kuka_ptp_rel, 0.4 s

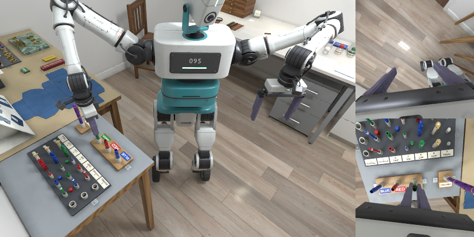R joints 9 128 -36 131 -71 49 -101, 265 -433 99, 0 0 -100, -86 -50 0, 14. L joints -17 120 35 126 121 -85 48, 327 295 242, 0 0 -100, 0 -100 0, 128. Torso joints 341. Base. Camera 919 -120 831, -70 6 -71, 4 100 4

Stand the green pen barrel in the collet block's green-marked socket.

R: PTP_REL {A1 -3.17, A2 -2.31, A3 -0.33, A4 -0.34, A5 -4.25, A6 -2.30, A7 2.67}
R: GRIP(0.1)
L: PTP_REL {A1 -0.05, A2 0.07, A3 0.03, A4 -0.02, A5 0.02, A6 0.03, A7 0.02}
